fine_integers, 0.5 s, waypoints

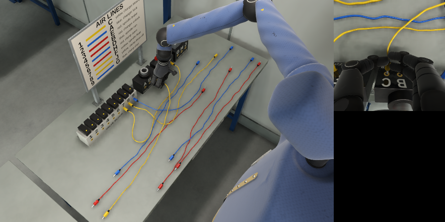R 852 -397 892, 8 2 -100, -8 100 1, 0, tips 0 -13 159, 15 5 160, -15 11 160. Base. Camera 125 410 2230, 36 -42 -83, -76 -65 0
85184,-39739,89226,-1259,30554,201,0,0,-1272,15853,1517,532,15955,-1517,1075,16044,0,0,0

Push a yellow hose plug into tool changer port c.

86115,-39696,88714,-1054,30533,182,0,0,-830,15615,1517,236,15798,-1517,649,15806,5,1,1
